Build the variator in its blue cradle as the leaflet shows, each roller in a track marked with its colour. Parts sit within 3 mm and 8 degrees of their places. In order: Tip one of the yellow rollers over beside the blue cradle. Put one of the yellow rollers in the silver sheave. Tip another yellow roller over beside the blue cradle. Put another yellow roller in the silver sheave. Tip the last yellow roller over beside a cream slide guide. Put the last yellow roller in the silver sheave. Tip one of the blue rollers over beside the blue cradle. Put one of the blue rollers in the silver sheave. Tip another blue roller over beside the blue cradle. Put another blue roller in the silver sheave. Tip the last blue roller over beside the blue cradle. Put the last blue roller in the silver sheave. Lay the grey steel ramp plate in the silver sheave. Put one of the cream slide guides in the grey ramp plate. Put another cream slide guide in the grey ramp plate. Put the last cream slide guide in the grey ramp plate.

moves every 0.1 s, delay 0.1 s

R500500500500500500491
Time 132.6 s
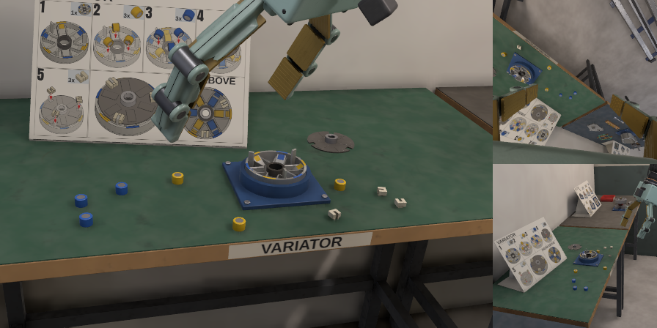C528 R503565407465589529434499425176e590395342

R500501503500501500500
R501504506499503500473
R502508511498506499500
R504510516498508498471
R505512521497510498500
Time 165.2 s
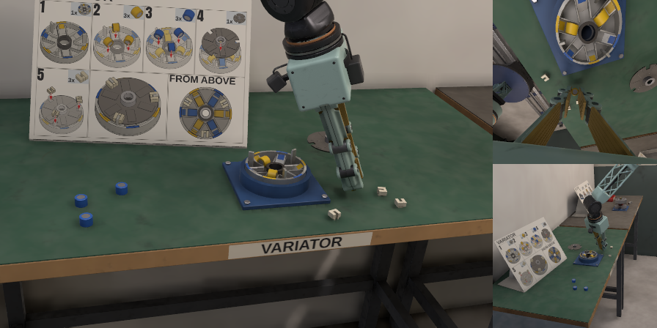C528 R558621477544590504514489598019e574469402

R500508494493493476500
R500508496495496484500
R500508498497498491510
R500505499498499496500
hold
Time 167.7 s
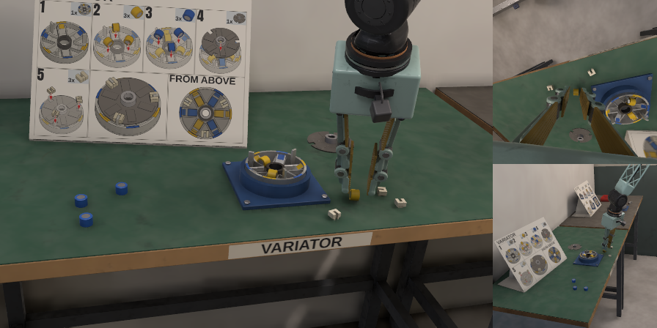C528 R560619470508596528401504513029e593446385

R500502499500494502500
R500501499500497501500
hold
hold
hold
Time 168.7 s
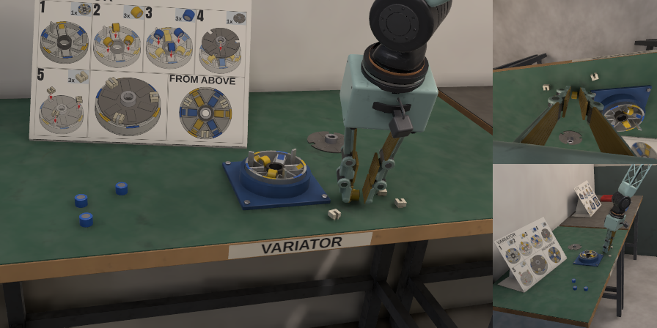C528 R560625470501596529400501501023e595446387

hold
R500500500
hold
R500500500500500500485
hold
hold
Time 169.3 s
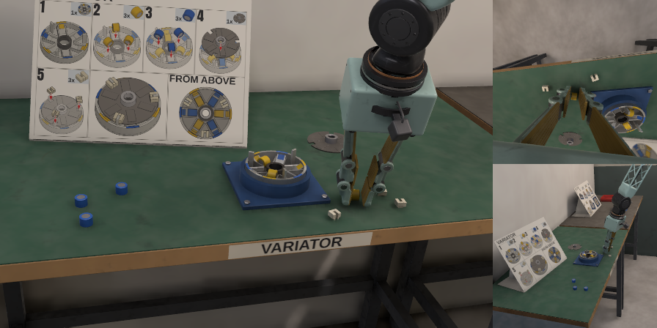C528 R560625470501596529400500501023e595447388

hold
hold
hold
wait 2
R499490500499503501500
R497481501498508503500
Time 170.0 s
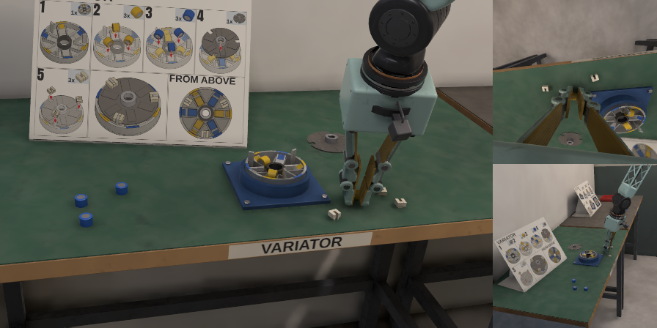C528 R560625470501596529400500501014e595447388

R491478504496516505500
R482483509494524506500
R474487513492529507500
R470489515492532507500
R468493516492534507500
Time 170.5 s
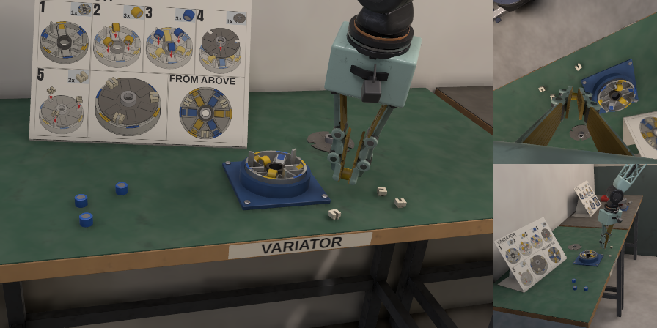C528 R553615474501598521407493536014e595446387

R468494515493534506500
R468496515493534505500
R469496515493533504500
R473498513494528503500
R479501510496523502500
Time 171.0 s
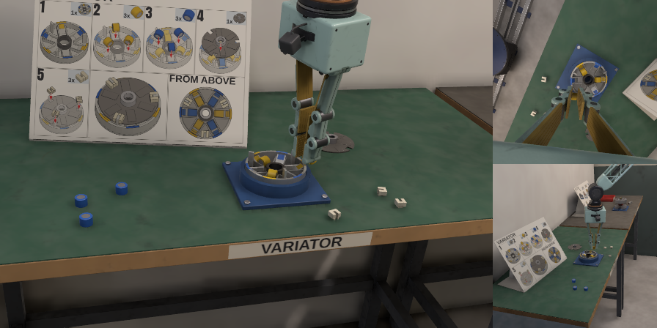C528 R536611482501600506448496585014e587457397

R487502507497516502500
R493503504498510502500
R497503502499506501500
R498504501
R500502500500501500500
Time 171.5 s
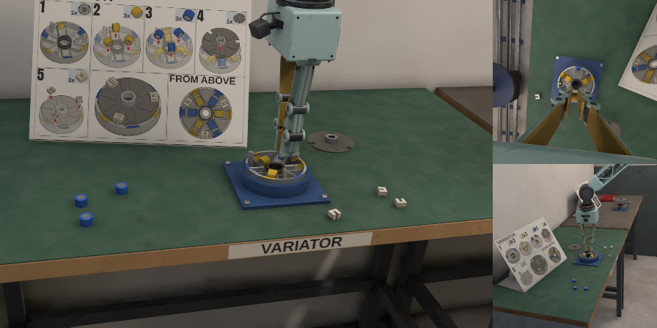C528 R530612486500600500474500597014e583464402

hold
hold
hold
hold
R499501500
R499502500
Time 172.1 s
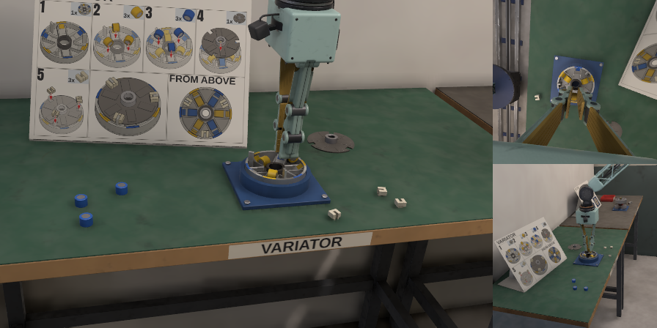C528 R530612486500600500475500597014e583464402

R499504500
R500505500
R500506500
R500505500
R500505500
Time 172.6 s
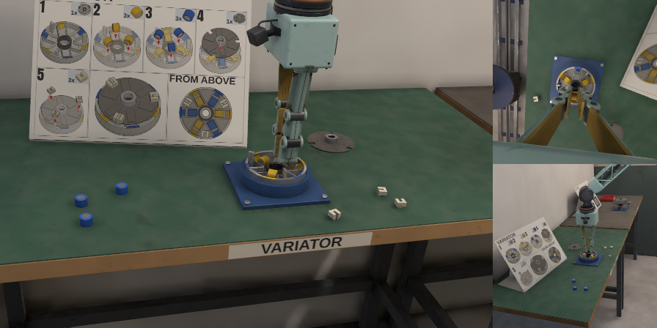C528 R529615486500600500475500597014e582465403

R500505500
R500506500
R500505500
R500504500
R500502500500500500510
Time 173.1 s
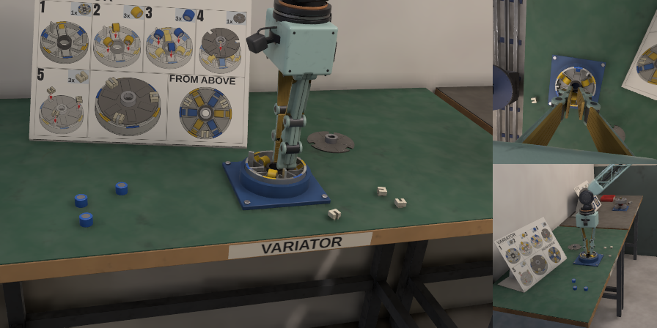C528 R529618486500600500475500597014e582466404

R500501500500500500505
hold
hold
hold
hold
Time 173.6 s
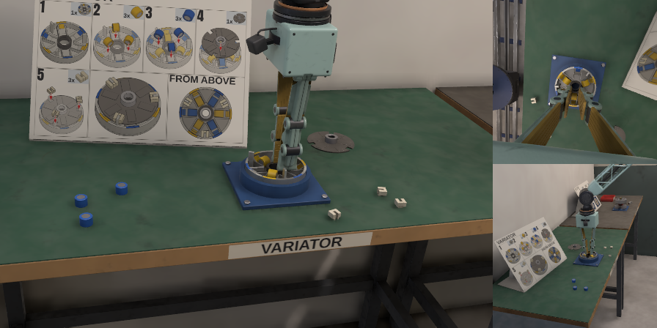C528 R529618486500600500475500597019e582466404

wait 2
R500488499
R496478498501501501503
R479475493505504505500
R460482488509508508504
R447492483511512511500
R439499482511513514504
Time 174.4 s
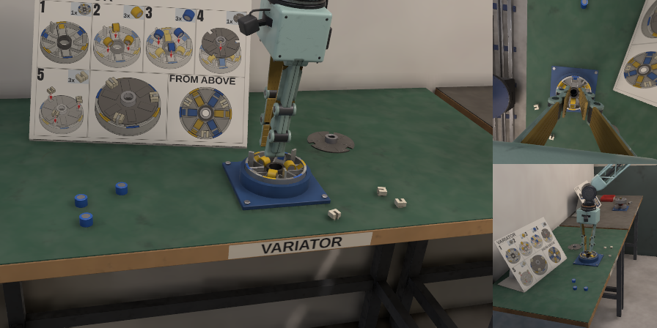C528 R521609483494600507481492598025e582460396

R436506481508513515500
R436507481503513514503
R436509484497513513500
R437510485492512511503
R442512487490510510500
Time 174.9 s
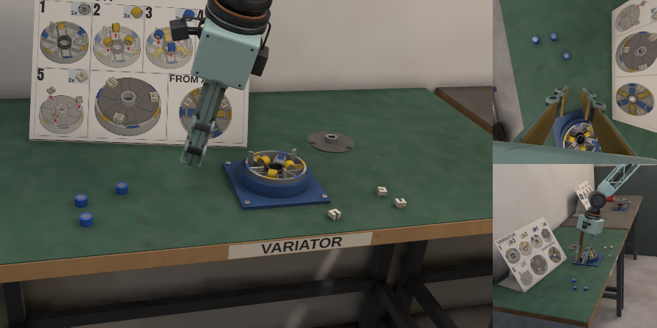C528 R487611474476595520510482598032e570460387

R450512488490508509500
R464511492492506508500
R478510495495504506500
R490508498497502505500
R496506499
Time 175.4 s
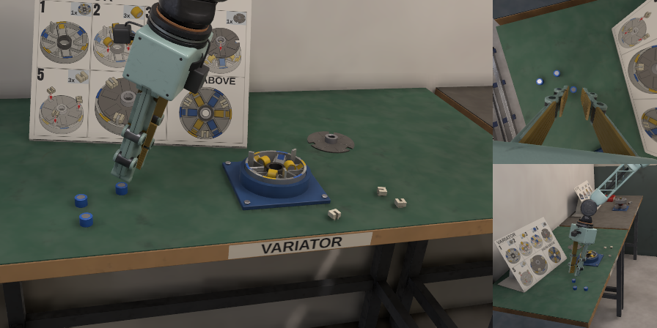C528 R464618469468594510526498597035e559471391

hold
R500501500
R501500500500500501500
hold
R500500500
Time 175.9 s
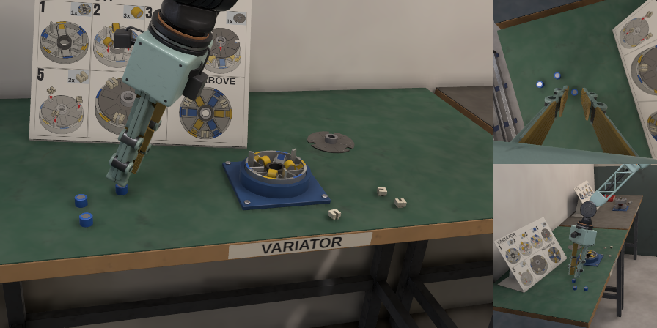C528 R463619469465593510526500596035e560471392

R500503500500500500493
R500513500
R500522500
R500518501
R500507500
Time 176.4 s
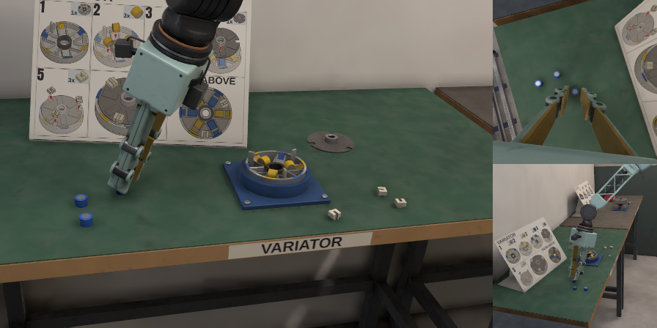C528 R463624469466593509526500597028e558473393

R501500500500501500500
R500501500
hold
R500500500500500500481
hold
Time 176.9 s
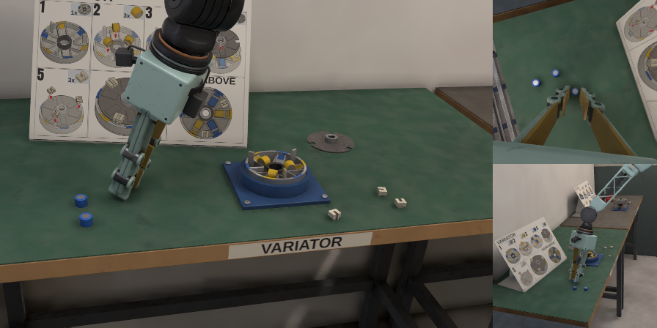C528 R463626469466593510527500596028e558474394

hold
hold
hold
hold
R499496500502498497500
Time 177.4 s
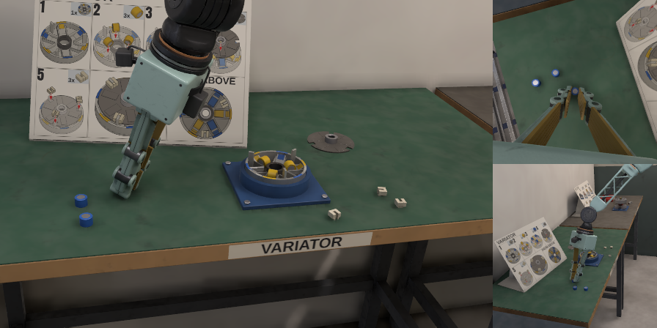C528 R463626469466593510527500596019e558474394

R500491499504495493500
R504490500506493486500
R509491502508491481500
R516494504509488476500
R525495506510485470500
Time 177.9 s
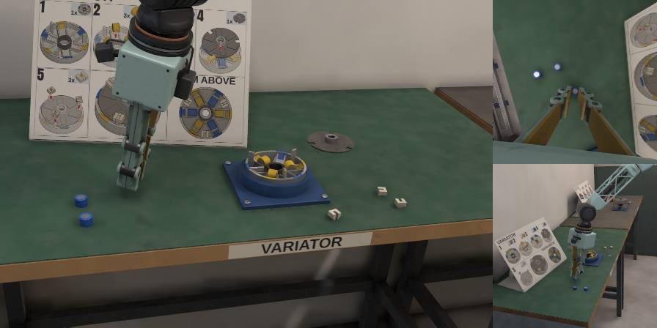C528 R466621469483598514513488598019e554475390

R530498508510483466500
R533499508509482463500
R534502508507483461500
R533504508505484460500
R529506508504486463500
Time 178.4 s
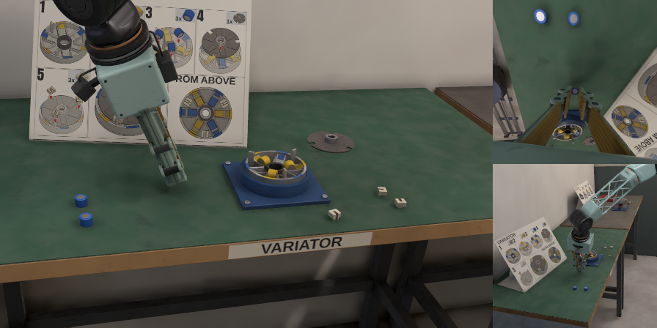C528 R483621473533590528470483594019e539486386

R524507506502489468500
R516507503501492476500
R508508501501495484500
R504506501501498491510
hold
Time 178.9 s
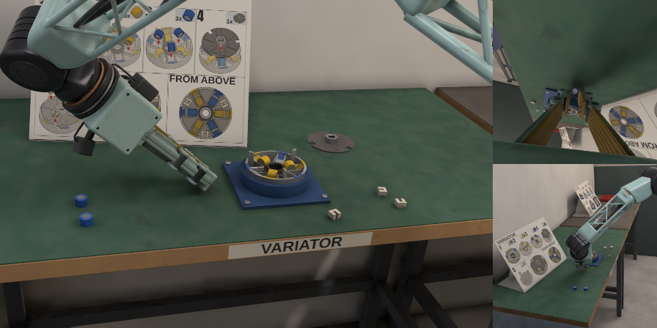C528 R492625475562570535451500587019e525507386

hold
hold
hold
hold
R500494500501500501500
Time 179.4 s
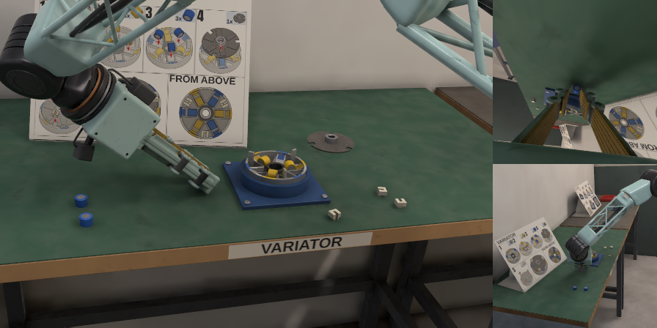C528 R493625475564568536451500587029e524510386

R500483500502502503500
R500476499505507510500
R501478500509513519500
R502484501512518526500
R501492502512522530500
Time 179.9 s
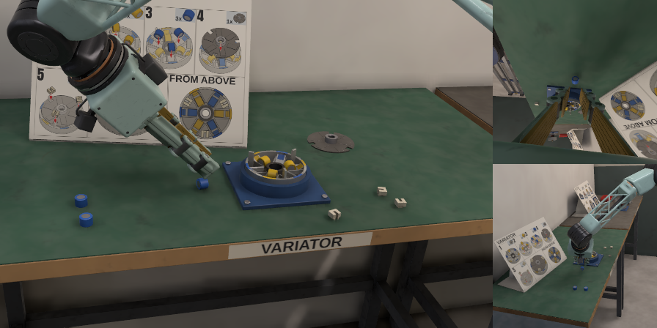C528 R493616475555575536465481592029e529498385

R501497502511525531500
R501499501509526532500
R501501501506527533500
R502501501504527533500
R502502502502528532500
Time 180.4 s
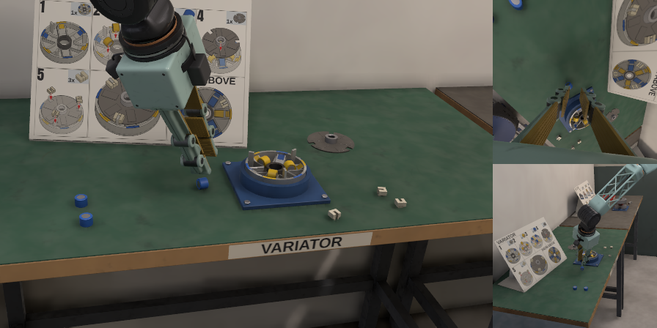C528 R493616476524591534528459587029e547476384

R502501501500528532500
R502502502497527530503
R502502502496524527500
R501503502495519521500
R502502501496512515500
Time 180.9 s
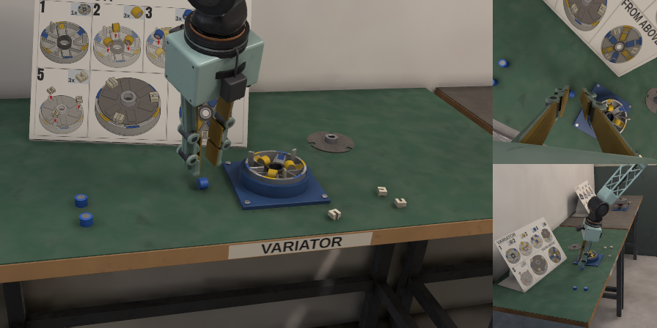C528 R494617477492595531581488558032e564462385

R501502501497507509500
R501501500498504505500
hold
R500501500499500501500
hold
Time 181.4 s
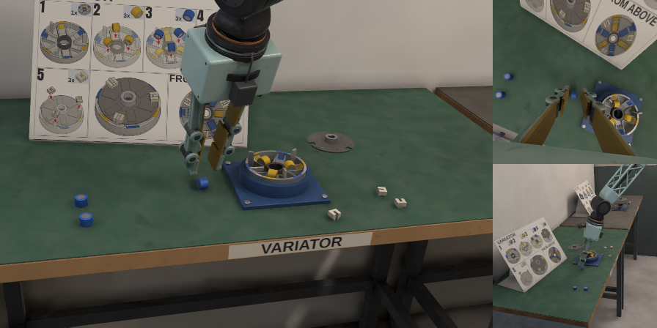C528 R495617477484594530587500549032e569460386

R500501500
hold
R499500500
R498501501
R497506501500500500491
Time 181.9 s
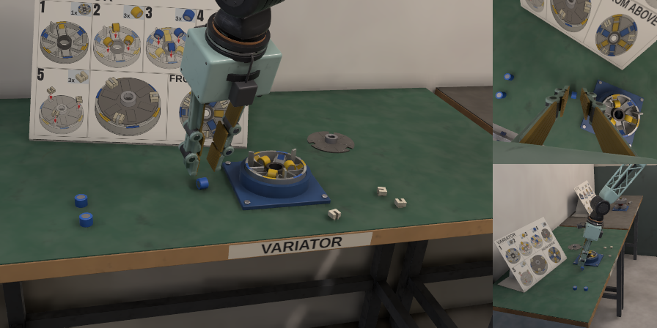C528 R494618477483594529587500549032e569460387

R498512501
R499513500
R500507500
R500503500
hold
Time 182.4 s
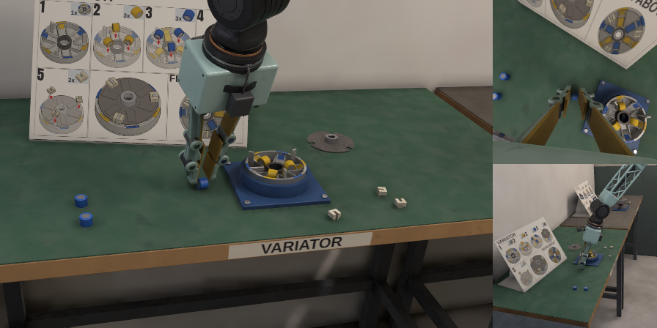C528 R494622477483594529587500549023e567463389

R501501500500500500485
hold
hold
hold
hold
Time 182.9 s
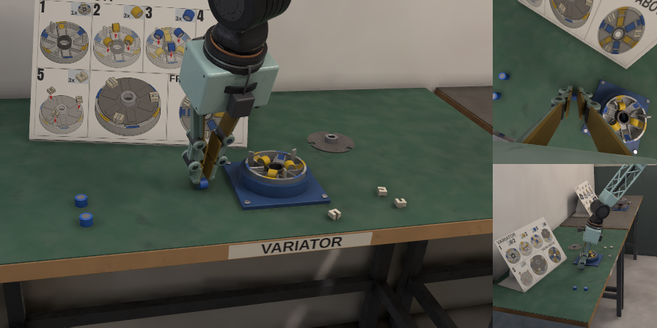C528 R494622477483594529587500549014e567463389

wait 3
R500490500
R501480500499499499500
R509470501497497497500
R520467504494495495500
R537470506491492493500
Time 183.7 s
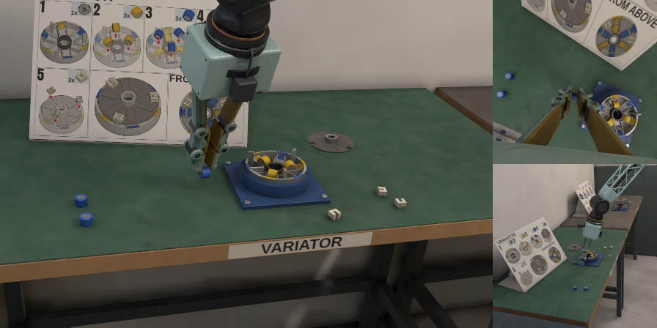C528 R495615477484595528586499551014e570459387

R550479507489490491500
R556488508488489490500
R556493508487490490500
R544505507489492492500
R531516505492494494500
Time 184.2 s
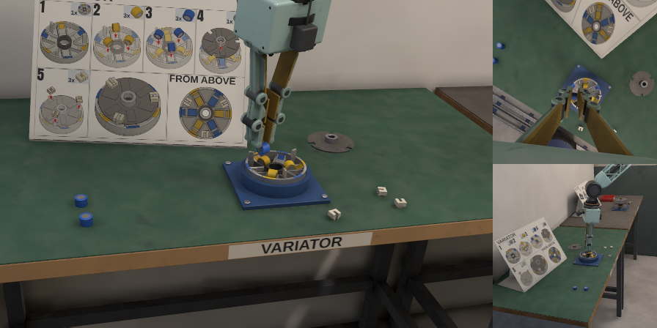C528 R520604480494599508575499566014e583456392

R516519502496496495500
R505515501
R500510500
R500506500500500500500
R500502500
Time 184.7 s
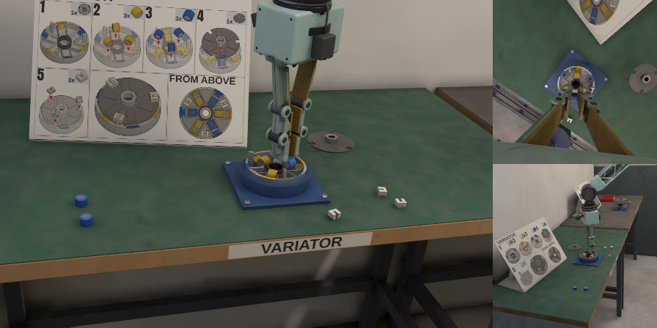C528 R529612481500600500571500570014e582462399

hold
hold
hold
R500501501
R500502501
R500504500
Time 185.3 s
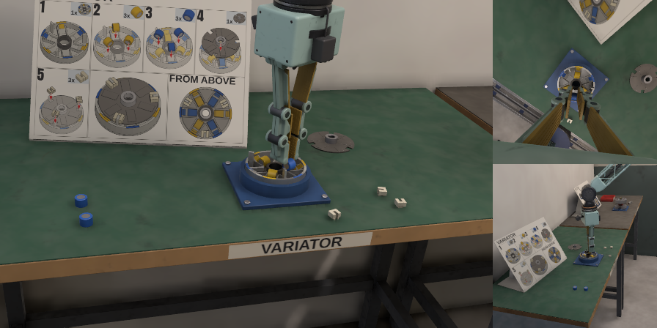C528 R529612482500600500571500570014e583462400

R500505500
R500506500
R501506500
R500505500
R500504500
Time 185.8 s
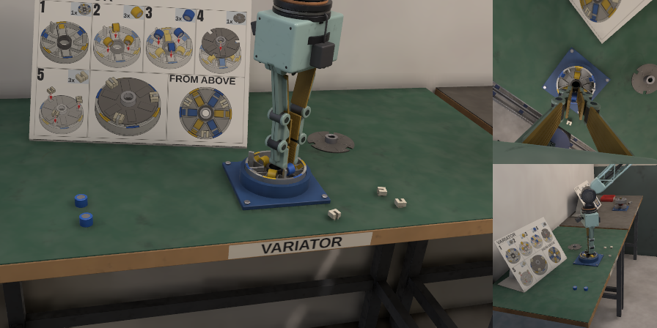C528 R529615482500600500571500570014e582463401

R500503500500501499510
R500501500500501500505
R500500500500500500500
hold
hold
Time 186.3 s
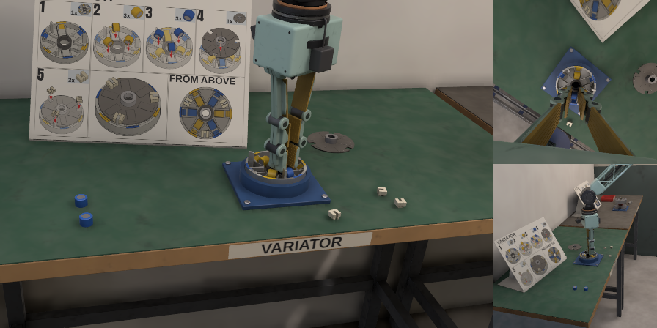C528 R529616482500600500571500570019e582464401

hold
hold
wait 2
R499489500
R496478498501499501503
R479475492504496504500
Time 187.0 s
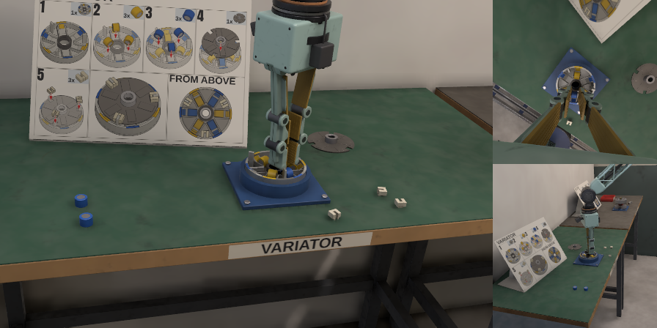C528 R528613482500600500571500570019e582463401

R460482486508493507505
R446492480511490508500
R440499478512489509508
R437505478511489510500
R437506478509488509509
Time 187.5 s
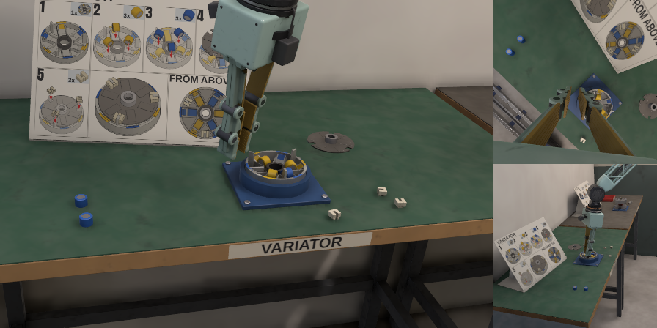C528 R503608473486598515560496580026e577456388

R437507480506488508500
R437509480503488507503
R436511481500488506500
R436511481498487505500
R442513483497488505500
